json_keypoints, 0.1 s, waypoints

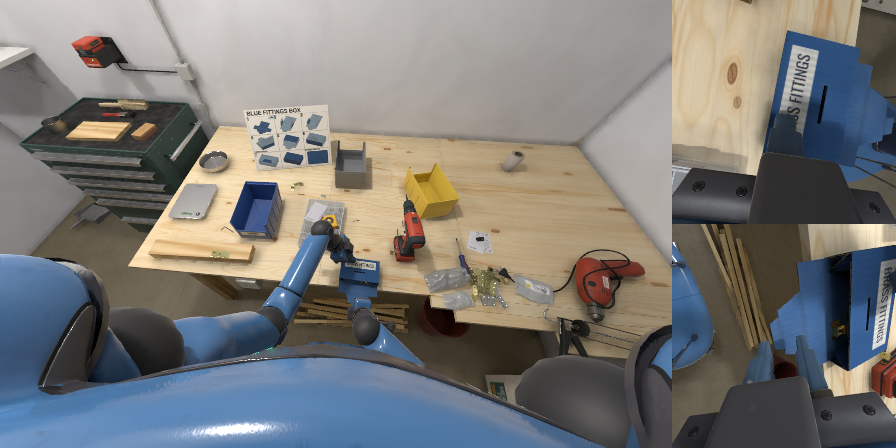R 309 -54 847, 48 4 -88, 88 -1 48, 28. L 479 -16 867, 0 -48 -88, -100 1 -1, 0. Base. Camera 99 7 1685, 55 6 -83, 10 -99 0
{"right": {"points": [252.0, -59.2, 952.0, 288.4, -53.7, 835.3, 330.2, -54.4, 858.0]}, "left": {"points": [478.9, 41.9, 972.1, 468.9, -15.8, 866.9, 488.9, -16.1, 867.1]}, "base": [0.0, 0.0, 0.000]}

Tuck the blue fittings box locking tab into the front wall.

{"right": {"points": [249.6, -54.3, 937.9, 291.2, -50.0, 822.9, 331.9, -51.3, 847.4]}, "left": {"points": [477.5, 41.2, 966.9, 466.1, -15.8, 861.3, 488.8, -16.1, 861.5]}, "base": [0.0, 0.1, 0.001]}
